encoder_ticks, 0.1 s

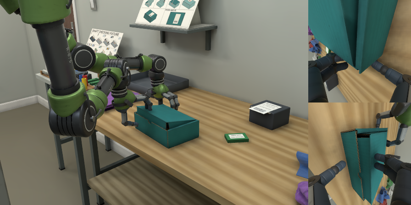R joints -41 4 100 -2 -102 41, 485 44 79, 67 0 -74, 74 -1 67, 64, tips 0 -40 139, 12 41 140, -12 41 139. L joints -5 33 51 2 -81 -86, 658 77 32, 3 -67 -74, 3 74 -67, 48, tips 0 33 129, 12 -32 130, -12 -32 131. Torso joints 676. Base. Camera -138 -955 575, 53 77 -35, 82 -58 -4
1581,2089,3190,2030,887,2516,64,0,-40,139,12,41,140,-12,41,139,1994,2420,2626,2069,1126,1072,48,0,33,129,12,-32,130,-12,-32,131,676,0,0,2048

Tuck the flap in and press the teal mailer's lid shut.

1580,2085,3162,2036,912,2519,63,0,-40,139,12,39,141,-12,39,141,1994,2420,2626,2070,1126,1072,48,0,33,130,12,-32,131,-12,-32,131,676,0,0,2048
